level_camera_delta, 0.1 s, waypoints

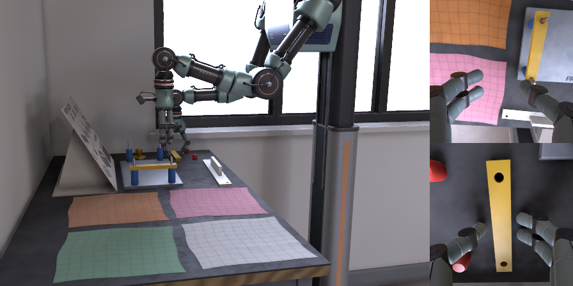R -162 409 1846, 0 100 0, -96 0 -27, 38, tips 0 -28 145, 12 27 147, -12 27 146. L -152 250 1346, -1 100 0, -25 0 97, 45, tips 0 32 145, 12 -31 147, -12 -30 146. Base. Camera 426, 0 19 98, 100 -1 0

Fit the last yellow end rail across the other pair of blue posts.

R500500500500500500499t500501500i500499499m500499500 L500500500500500500501t500500500i500500500m500500500 B500500500
